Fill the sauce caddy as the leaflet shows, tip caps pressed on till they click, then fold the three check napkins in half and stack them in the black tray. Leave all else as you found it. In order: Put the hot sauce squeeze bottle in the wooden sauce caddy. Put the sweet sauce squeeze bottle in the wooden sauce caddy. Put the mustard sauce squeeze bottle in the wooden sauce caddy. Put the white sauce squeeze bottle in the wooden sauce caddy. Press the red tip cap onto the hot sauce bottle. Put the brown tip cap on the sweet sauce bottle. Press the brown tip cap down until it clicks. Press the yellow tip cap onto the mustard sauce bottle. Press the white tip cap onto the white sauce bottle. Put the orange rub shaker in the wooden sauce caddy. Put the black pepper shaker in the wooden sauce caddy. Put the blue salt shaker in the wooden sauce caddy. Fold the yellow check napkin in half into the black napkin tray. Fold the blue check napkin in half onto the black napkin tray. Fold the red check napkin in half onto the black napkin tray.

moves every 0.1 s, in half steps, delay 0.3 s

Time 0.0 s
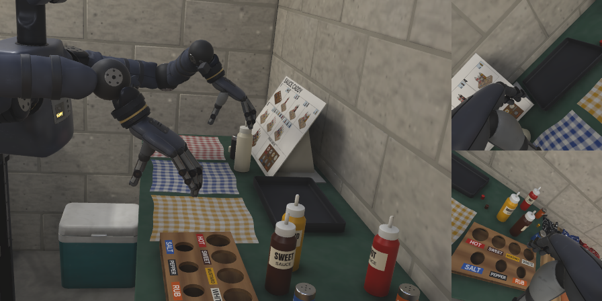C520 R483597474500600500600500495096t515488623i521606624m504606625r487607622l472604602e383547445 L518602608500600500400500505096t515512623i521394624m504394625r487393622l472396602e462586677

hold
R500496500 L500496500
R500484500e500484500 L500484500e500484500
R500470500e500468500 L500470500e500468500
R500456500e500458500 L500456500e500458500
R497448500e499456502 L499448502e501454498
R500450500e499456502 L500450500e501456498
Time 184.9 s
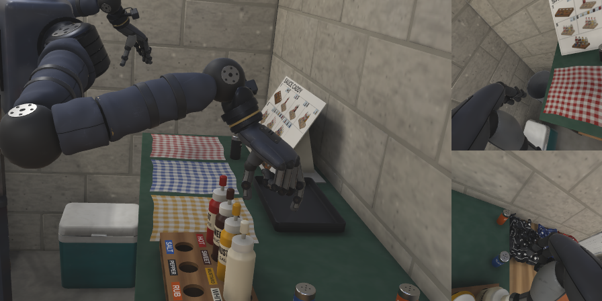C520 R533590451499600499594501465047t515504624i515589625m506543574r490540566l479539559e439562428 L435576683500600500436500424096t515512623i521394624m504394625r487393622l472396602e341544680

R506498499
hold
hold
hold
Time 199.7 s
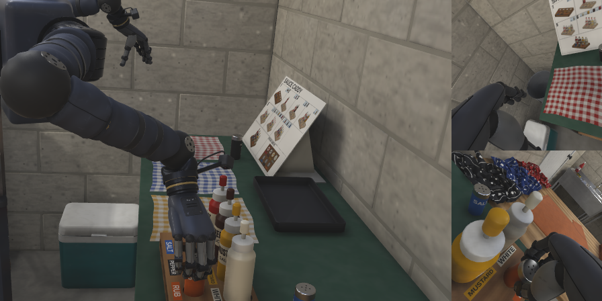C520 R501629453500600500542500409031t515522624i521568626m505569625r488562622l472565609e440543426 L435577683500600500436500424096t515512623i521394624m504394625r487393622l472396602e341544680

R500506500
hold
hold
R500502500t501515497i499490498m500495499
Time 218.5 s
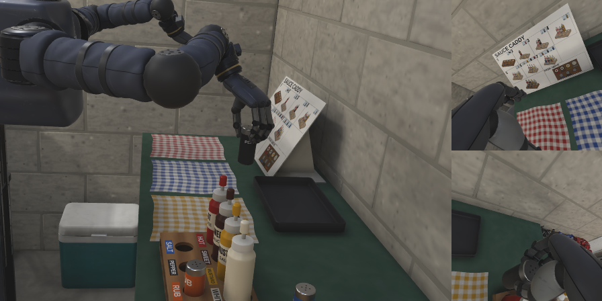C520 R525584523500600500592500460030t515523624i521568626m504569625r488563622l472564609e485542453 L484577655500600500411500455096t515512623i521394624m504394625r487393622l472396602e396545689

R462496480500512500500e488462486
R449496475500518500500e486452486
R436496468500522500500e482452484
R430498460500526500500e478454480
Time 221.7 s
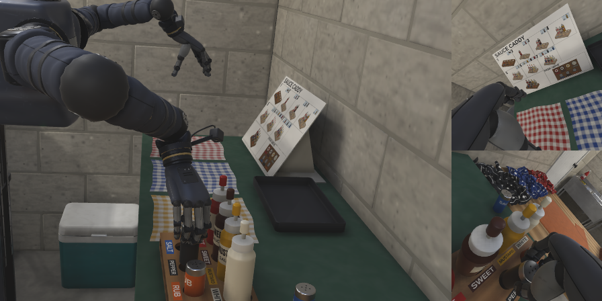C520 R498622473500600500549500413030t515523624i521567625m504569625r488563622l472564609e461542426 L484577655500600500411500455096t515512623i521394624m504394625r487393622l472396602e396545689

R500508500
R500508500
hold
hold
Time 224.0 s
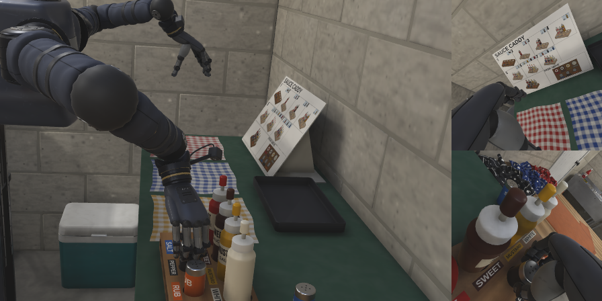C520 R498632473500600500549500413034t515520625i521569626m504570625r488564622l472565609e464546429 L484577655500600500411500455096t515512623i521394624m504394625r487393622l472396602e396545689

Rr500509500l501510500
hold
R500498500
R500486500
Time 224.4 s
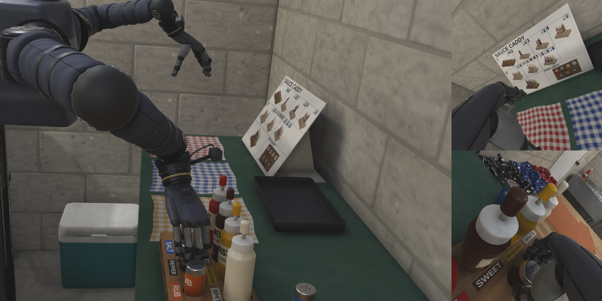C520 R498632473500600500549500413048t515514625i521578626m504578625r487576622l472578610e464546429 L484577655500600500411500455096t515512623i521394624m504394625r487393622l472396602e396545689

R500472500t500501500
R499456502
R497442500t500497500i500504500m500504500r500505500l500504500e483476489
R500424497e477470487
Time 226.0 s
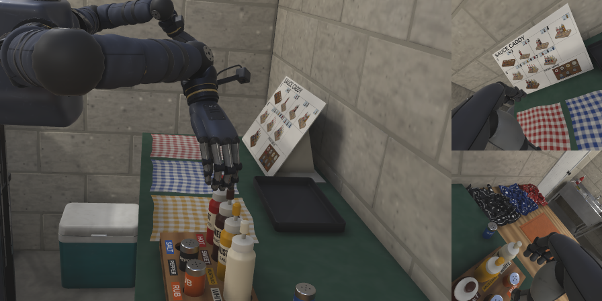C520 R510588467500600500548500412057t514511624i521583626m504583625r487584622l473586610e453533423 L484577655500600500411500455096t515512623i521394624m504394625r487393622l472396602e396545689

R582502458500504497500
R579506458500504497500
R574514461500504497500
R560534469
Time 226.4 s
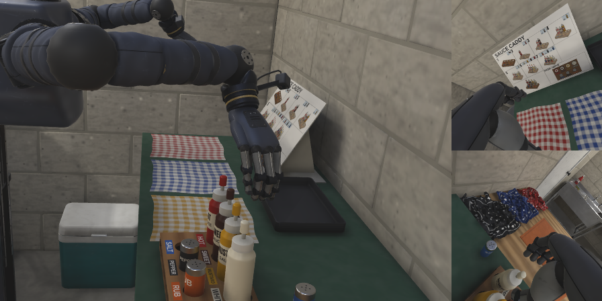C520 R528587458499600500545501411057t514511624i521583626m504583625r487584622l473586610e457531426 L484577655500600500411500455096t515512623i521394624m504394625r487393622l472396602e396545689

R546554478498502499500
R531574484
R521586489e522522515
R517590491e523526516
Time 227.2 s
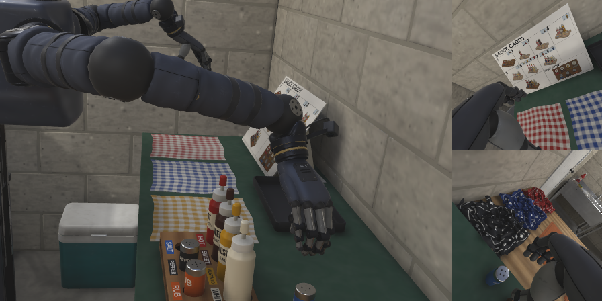C520 R549608447500600500542500409057t514511624i521583626m504583625r487584622l473586610e469537434 L484576655500600500411500455096t515512623i521394624m504394625r487393622l472396602e396544689

R504526498
R501512498
hold
hold
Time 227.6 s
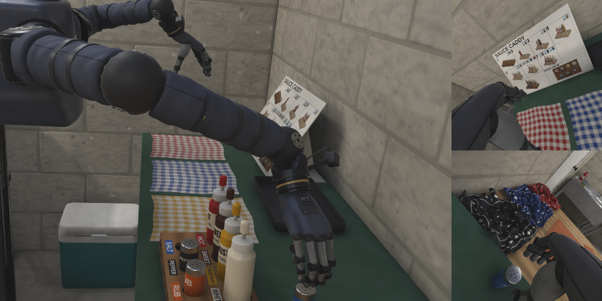C520 R551621446500600500542500409057t514511624i521583626m504583625r487584622l473586610e472541436 L484577655500600500411500455096t515512623i521394624m504394625r487393622l472396602e396545689

hold
hold
R503508500i500499500r500499500l500499500
R503520500
R503530500
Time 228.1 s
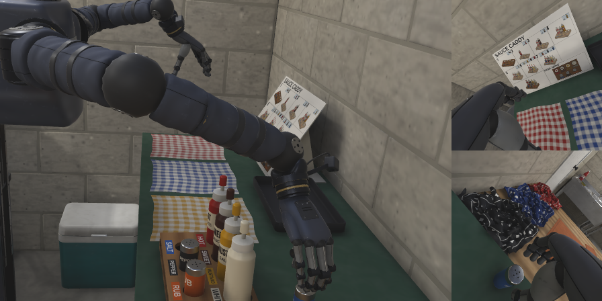C520 R551622446500600500542500409057t514511624i521583626m504583625r487584622l473586610e473542437 L484577655500600500411500455096t515512623i521394624m504394625r487393622l472396602e396545689

R503536500
R503538500
R500536500
R500528500
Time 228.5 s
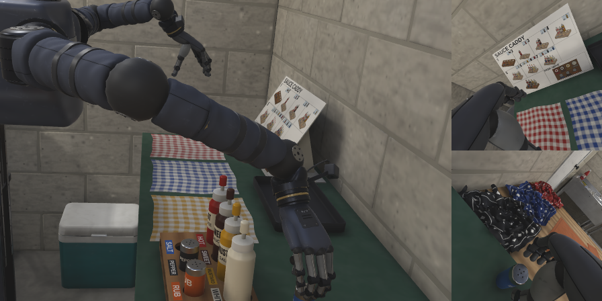C520 R552627446500600500542500409057t514511624i521583626m504583625r487583622l473585610e474544438 L484577655500600500411500455096t515512623i521394624m504394625r487393622l472396602e396545689

R500518500
R500510500
hold
hold
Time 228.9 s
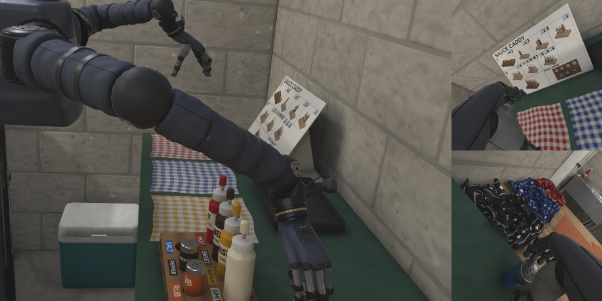C520 R552634446500600500542500409057t514511624i521583626m504583625r487583622l473585610e475547440 L484577655500600500411500455096t515512623i521394624m504394625r487393622l472396602e396545689

Rt501504500i500496500m500496500r500496500l500498500
Rt501505500i500495500m500495500r500495500l500497500
Ri500495500m500495500r500495500l500497500
Rt500504500i500495500m500495500r500495500l500497500
Rt500504500i500495500m500495500r500495500l500497500
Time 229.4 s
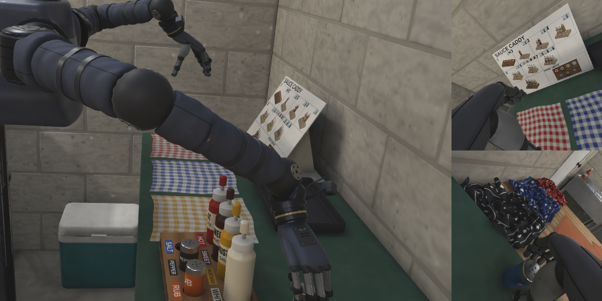C520 R552635446500600500542500409055t515511624i521582626m504582625r487582622l473585610e476548440 L484577655500600500411500455096t515512623i521394624m504394625r487393622l472396602e396545689

Rt500504500i500494500m500495500r500494500l500497500
Rt500504500i500494500m500495500r500494500l500497500
Rt500504500i500494500m500495500r500494500l500497500
Rt500504500i500494500m500495500r500494500l500497500
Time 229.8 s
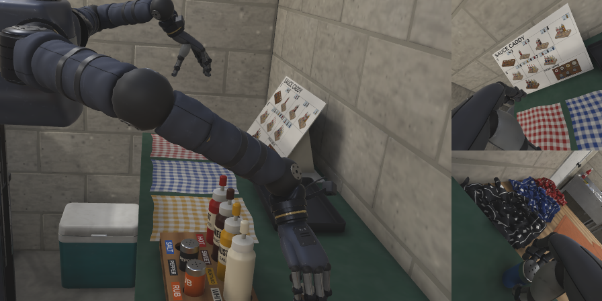C520 R552635446500600500542500409043t515517624i521575626m504575625r487576622l473580610e476548440 L484577655500600500411500455096t515512623i521394624m504394625r487393622l472396602e396545689

Rt499500500i500499500m500495500r500494500l500497500
Rt500504499i500497499m500499500r500495500l500494500
Rt501512498i500494498m500499499l500490500
Rt501520495i500490497m500497498
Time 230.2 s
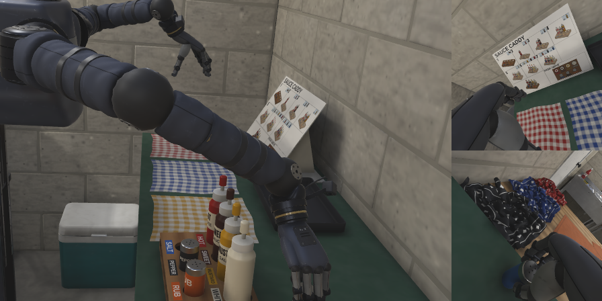C520 R552635446500600500542500409034t515520625i521568626m504569625r487568622l473576610e476548440 L484577655500600500411500455096t515512623i521394624m504394625r487393622l472396602e396545689

Rt502521495i500489497m501495498
Ri499488497m501494498r500499500l500497499
Rm500493498
Rm500493498l500499500
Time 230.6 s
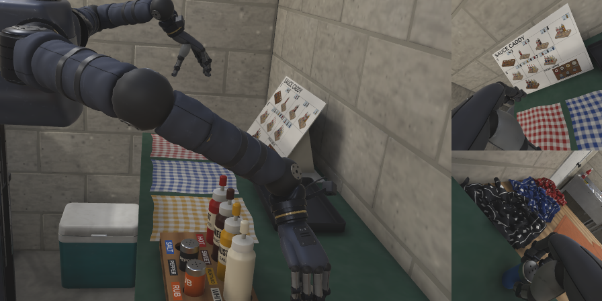C520 R552635446500600500542500409031t515522624i521568625m504569625r487563622l472567610e476548440 L484577655500600500411500455096t515512623i521394624m504394625r487393622l472396602e396545689

hold
hold
R500486500
R500470500
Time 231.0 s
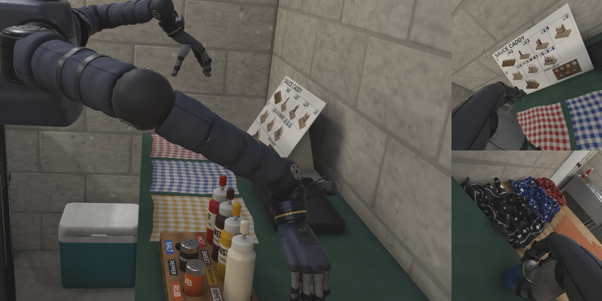C520 R552635446500600500542500409030t515523624i521568625m504569625r488562622l472564609e476548440 L484577655500600500411500455096t515512623i521394624m504394625r487393622l472396602e396545689

R501452498
R500440500
R501422498
R501408498
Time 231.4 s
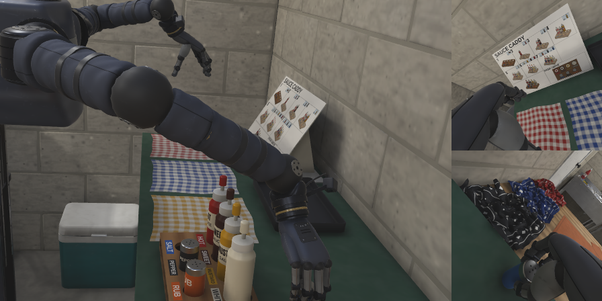C520 R552632446500600500542500409030t516523624i521568625m504569625r488562622l472564609e475547439 L484577655500600500411500455096t515512623i521394624m504394625r487393622l472396602e396545689

R499404502
R493406505
R487406510e483462489
R483408515e482460491
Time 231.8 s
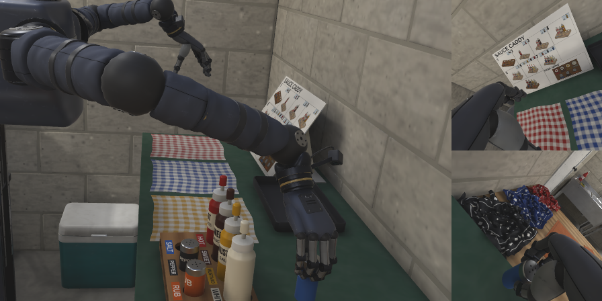C520 R552616445500600500542500409030t516523624i521568625m504569625r488562622l472564609e472540436 L484577655500600500411500455096t515512623i521394624m504394625r487393622l472396602e396545689

R479410517
R475412521
R469422526
R461436533
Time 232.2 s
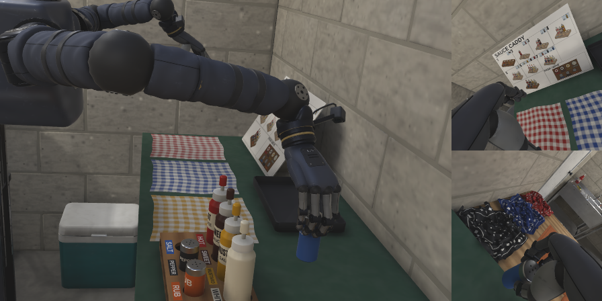C520 R550596447500600500542500409030t516523624i521568625m504569625r488562622l472564609e468533433 L484577654500600500411500455096t515512623i521394624m504394625r487393622l472396602e396545689

R449458542
R442474551
R434490558
R429498561
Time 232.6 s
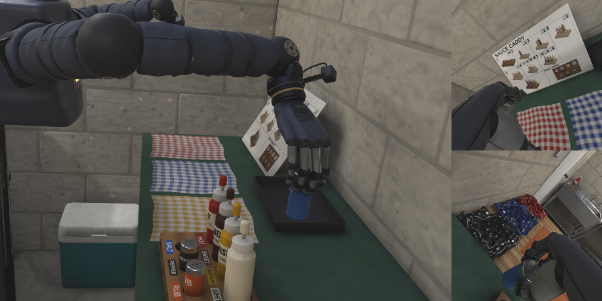C520 R543580453500600500542500409030t516523624i521568625m504569625r488562622l472564609e464527431 L484577655500600500411500455096t515512623i521394624m504394625r487393622l472396602e396545689

R426500561
R426500564e500488503
R426502564e505482509
R428502563e508470516
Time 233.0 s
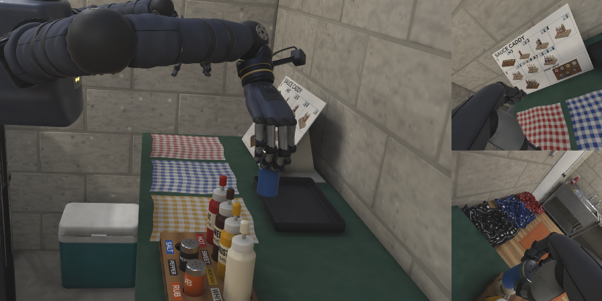C520 R529576464501600499542499409030t516523624i521568625m504569625r488562622l472564609e462526430 L484577655500600500411500455096t515512623i521394624m504394625r487393622l472396602e396545689

R430508560e509466517
R434518555e515464527
R440538547e520478526
R449554539e525498523
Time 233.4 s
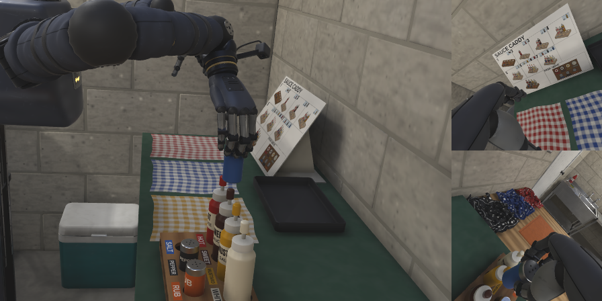C520 R514576478501600499542499409030t516523624i521568625m504569625r488562622l472564609e462522432 L484577654500600500411500455096t515512623i521394624m504394625r487393622l472396602e396545689

R455570531e533516523
R462580526e537524524
R471586520502500501500e537530524
R479588514e534536524
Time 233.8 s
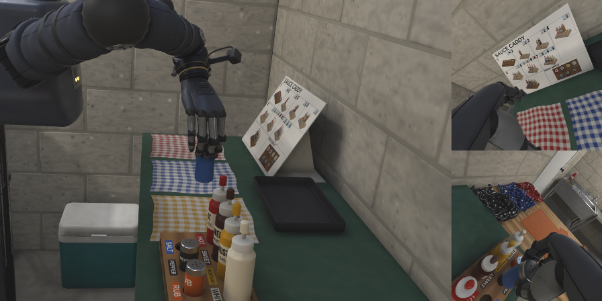C520 R501584488501600499542499409030t516523624i521568625m504569625r488562622l472564609e467518437 L484577655500600500411500455096t515512623i521394624m504394625r487393622l472396602e396545689

R488586509
R498582503e526552515
R503572500e520550510
R503558500
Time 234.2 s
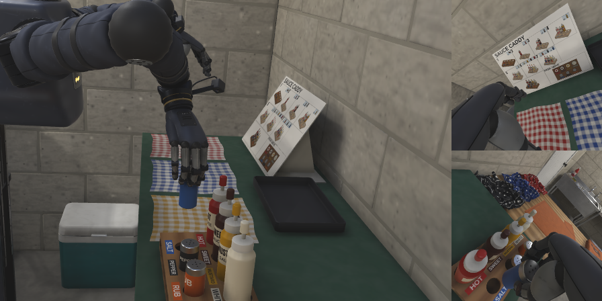C520 R494602492500600500542500409030t516523624i521568625m504569625r488562622l472564609e475524442 L484577655500600500411500455096t515512623i521394624m504394625r487393622l472396602e396545689

R503540500
R500524500
R500510500
hold
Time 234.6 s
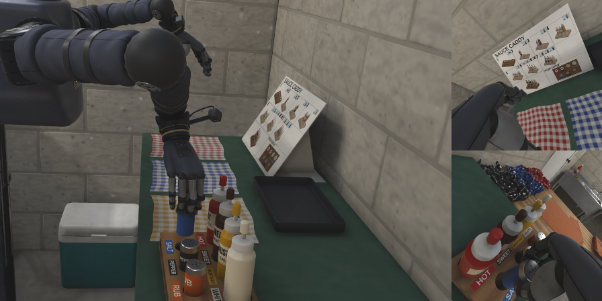C520 R494618493500600500542500409030t516523624i521568625m504569625r488562622l472564609e479534446 L484576654500600500411500455096t515512623i521394624m504394625r487393622l472396602e396544689

hold
hold
R500504500
R503510500
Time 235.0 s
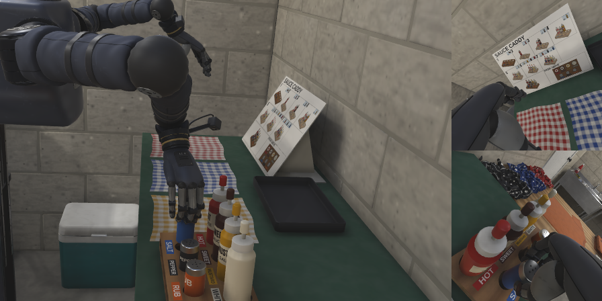C520 R494621493500600500542500409030t516523624i521568625m504569625r488562622l472564609e480536446 L484577655500600500411500455096t515512623i521394624m504394625r487393622l472396602e396544689

R501514498
R500516500
R500516500
R500514500
R500508500
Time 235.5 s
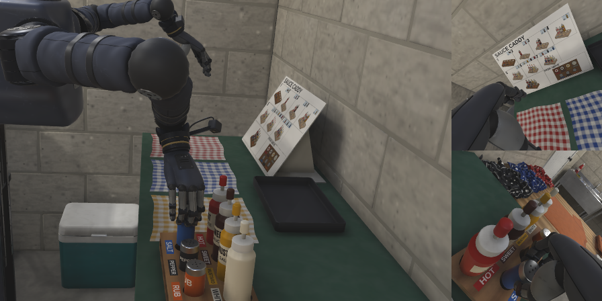C520 R495623493500600500542500409030t516523624i521568625m504569625r488562622l472564609e480537446 L484577655500600500411500455096t515512623i521394624m504394625r487393622l472396602e396544689

hold
hold
R498508499t500519496
R498518499
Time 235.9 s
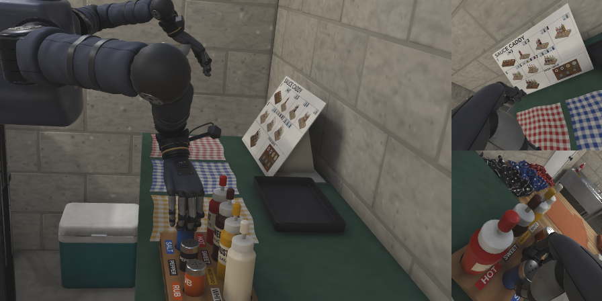C520 R495626493500600500542500409030t516523624i521568625m504569625r488562622l472564609e481539447 L484577655500600500411500455096t515512623i521394624m504394625r487393622l472396602e396544689

R500520500
R500518500
R500514500
R500510500
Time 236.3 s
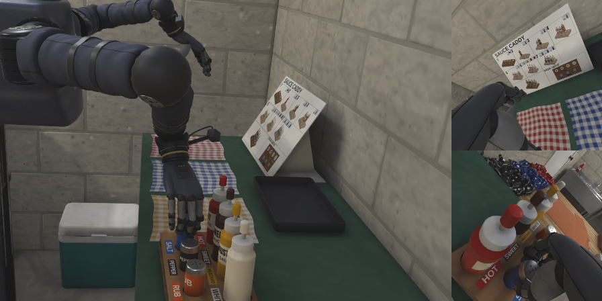C520 R494628493500600500542500409030t515523624i521568625m504569625r488562622l472564609e482540448 L484577655500600500411500455096t515512623i521394624m504394625r487393622l472396602e396544689

R500508500
R500506500
Rt502519495
hold
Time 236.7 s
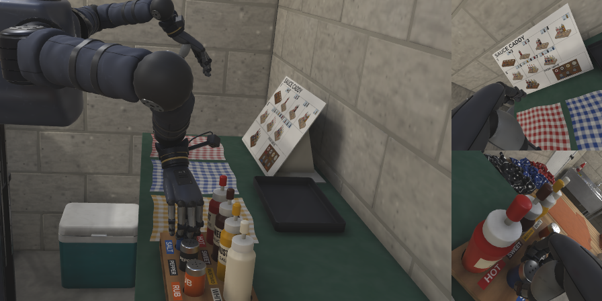C520 R495631493500600500542500409030t515523624i521568625m504569625r488562622l472564609e482542448 L484577655500600500411500455096t515512623i521394624m504394625r487393622l472396602e396544689

hold
Rt501510498i500494499m500496499
Rt499500500i500499500m500499500
Rt500498500i500501500m500502500r500502500l500502500
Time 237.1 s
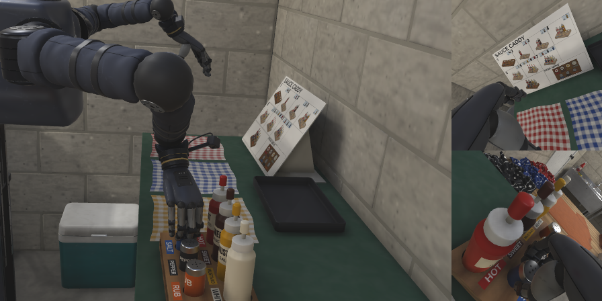C520 R495632493500600500542500409030t515523624i521568625m504569625r488562622l472564609e482543449 L484577655500600500411500455096t515512623i521394624m504394625r487393622l472396602e396544689

Rt500498500i500503500m500503500r500503500l500503500
Rt500497500i500504500m500504500r500505500l500505500
Rt500494500i500509500m500507500r500510500l500511500
Rt500494500i500509500m500507500r500511500l500514500
Rr500511500
Rr500507500l500506500
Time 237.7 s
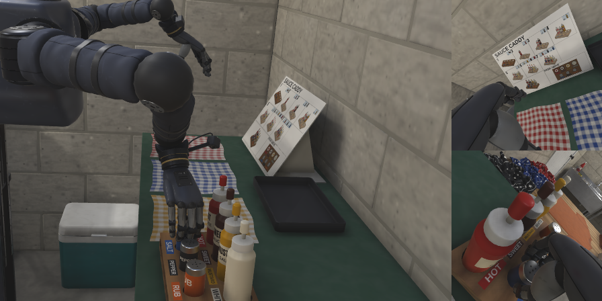C520 R495632493500600500542500409039t515519625i521572626m504573625r487566622l472568609e482542449 L484577655500600500411500455096t515512623i521394624m504394625r487393622l472396602e396544689

hold
hold
hold
R499494502
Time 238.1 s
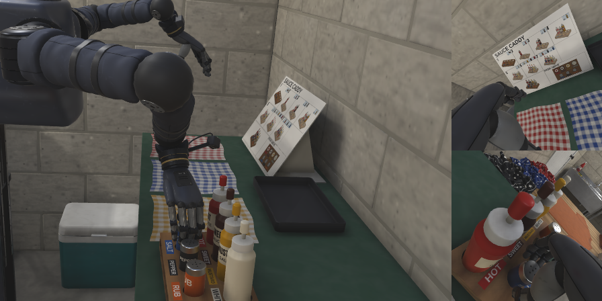C520 R495632493500600500542500409051t515514625i521580626m504579625r487579622l472582610e482543449 L484577655500600500411500455096t515512623i521394624m504394625r487393622l472396602e396544689

R497486500
R498472499t500501500
R498460499
R496448505
R493440509500496500500
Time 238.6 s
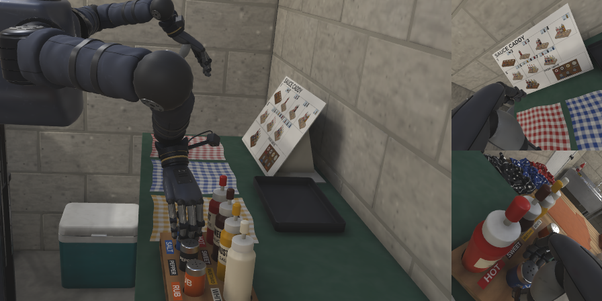C520 R494630493500600500542500409051t515514625i521580626m504579625r487580622l472582610e482542448 L484577655500600500411500455096t515512623i521394624m504394625r487393622l472396602e396544689

R490438520500492500500
R486442527500490500500e503462512
R484450530500488500500
R485460529499488502500
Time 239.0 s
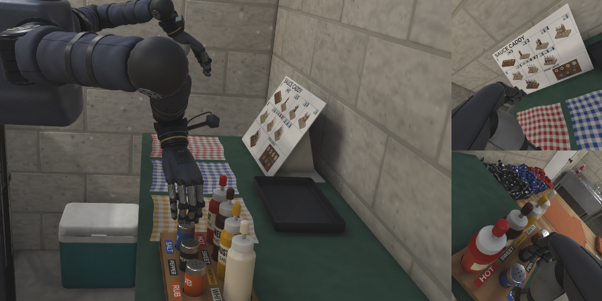C520 R493618494500600500544500410050t515515625i521580626m504579625r487580622l472582610e480536446 L484577655500600500411500455096t515512623i521394624m504394625r487393622l472396602e396544689

R488472521499492502500
R492482514500494500500
R497488508
hold
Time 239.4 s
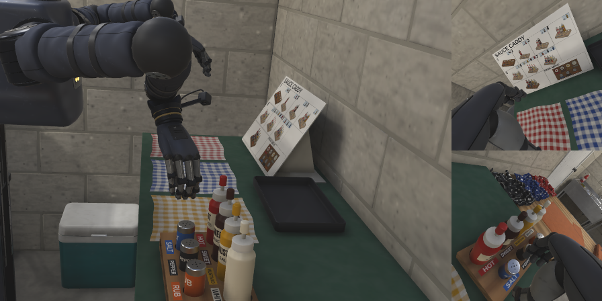C520 R490608500500600500551500414050t515515625i521580626m504579625r487580622l472582610e481529449 L484577655500600500411500455096t515512623i521394624m504394625r487393622l472396602e396545689

hold
hold
R499502502
R495504503503502502500
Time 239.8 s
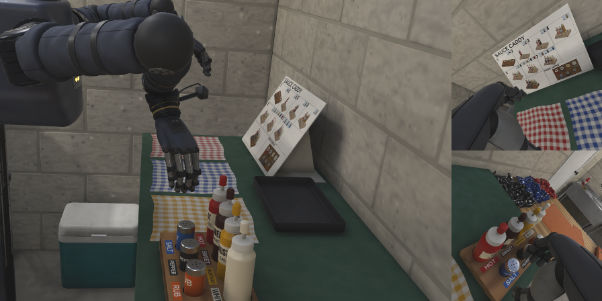C520 R489606502500600500553500415050t515515625i521580626m504579625r487580622l472582610e482528451 L484577655500600500411500455096t515512623i521394624m504394625r487393622l472396602e396545689

R489508507506506505500
R483512512512510507500e499500502
R475516519517516511500e500498500
R466520527522522515500e500502500
R460522532525528517500e500506500
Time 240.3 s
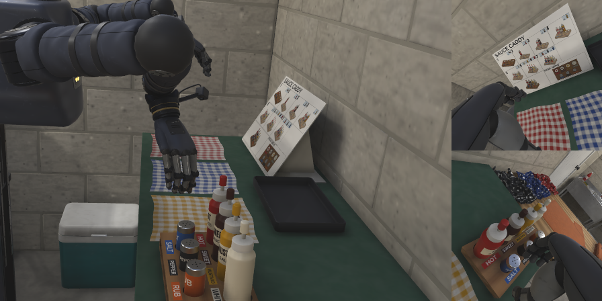C520 R488607503498600503550504414050t515515625i521580626m504579625r487580622l472582610e482529451 L484577655500600500411500455096t515512623i521394624m504394625r487393622l472396602e396545689

R452522538528534522500e500508497
R446518546530542526500e500510497
R441514555532550530500e500512497
R436508564532558533500e501512496
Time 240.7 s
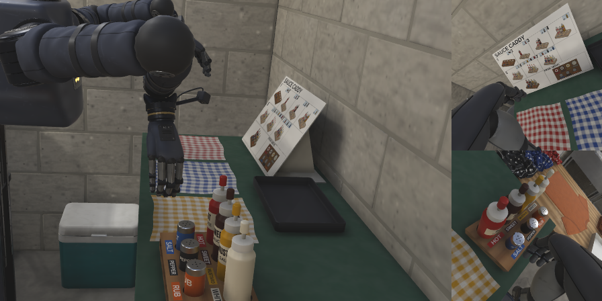C520 R480612510489597521533523408050t515515625i521580626m504579625r487580622l472582610e482529451 L484577655500600500411500455096t515512623i521394624m504394625r487393622l472396602e396545689

R436498572531568538500e501510496
R436488577529576544500e499512494
R443476585527582549500e498516493
R452464590523588554500e498516493
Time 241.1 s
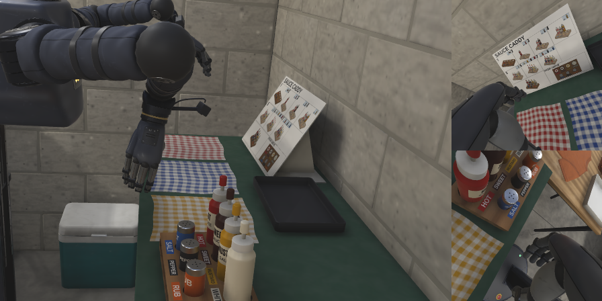C520 R466614524482586548488547412050t515515625i521580626m504579625r487580622l472582610e482531451 L484576655500600500411500455096t515512623i521394624m504394625r487393622l472396602e396545689

R467454594519594560500e499516492
R484446594515600568500e498516493
R501440592509604576500e498522493
R522438586507604582500e496522492
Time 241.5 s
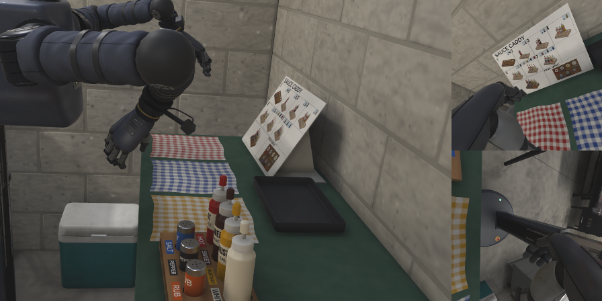C520 R455607543492570571425543449050t515515625i521580626m504579625r487580622l472582610e483534450 L484576655500600500411500455096t515512623i521394624m504394625r487393622l472396602e396545689

R542442579503604587500e498520493
R562448570502602588500e498524493
R574456558506596583500e498526493
R577466545510588569500
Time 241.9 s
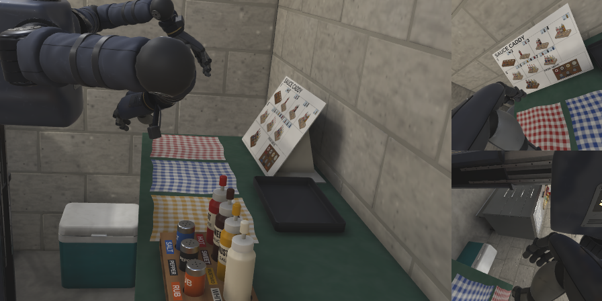C520 R458595562511568573403492522050t515515625i521580626m504579625r487580622l472582610e483537450 L484577655500600500411500455096t515512623i521394624m504394625r487393622l472396602e396545689

R576476532509578553500
R575486518508572542500
R576498504505570539500
R571510490500570538500
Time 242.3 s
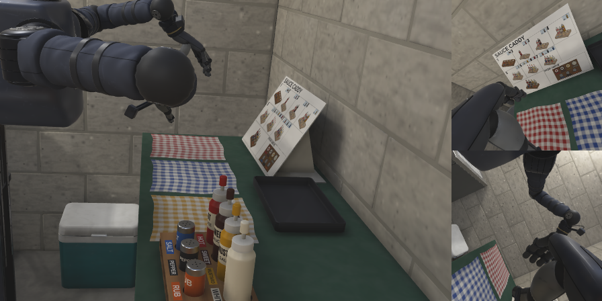C520 R474587574518574565456447572050t515515625i521580626m504579625r487580622l472582610e483541449 L484577655500600500411500455096t515512623i521394624m504394625r487393622l472396602e396545689

R566520478496568538500e500526500
R556530468493564535500
R548538459490560535500
R537540453487556533500e500520503
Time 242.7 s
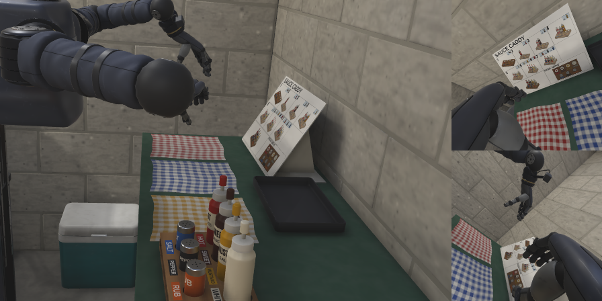C520 R490587573526580554514441580050t515515625i521580626m504579625r487580622l472582610e483545449 L484577655500600500411500455096t515512623i521394624m504394625r487393622l472396602e396545689

R525542449485552529500
R515544446483548528500
R508540445483544525500e500516503
R502536446481540524500e500516503
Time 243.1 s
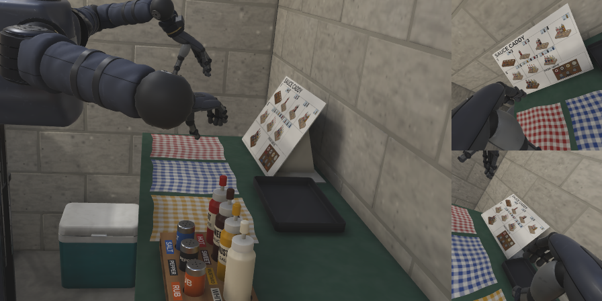C520 R499596564524590537560457568050t515515625i521580626m504579625r487580622l472582610e483550450 L484577655500600500411500455096t515512623i521394624m504394625r487393622l472396602e396545689

R498534448483536522500e500512503
R494530452484530518500e500510503
R489526456483526515500e500512503
R489518463484522513500e502510501
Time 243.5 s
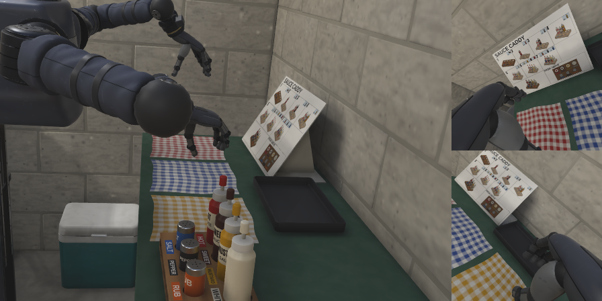C520 R500604551515597519585478548050t515515625i521580626m504579625r487580622l472582610e483553450 L484576655500600500411500455096t515512623i521394624m504394625r487393622l472396602e396545689

R489514469489518511500
R491512475491514508500
R495508481491510505500
R496504489
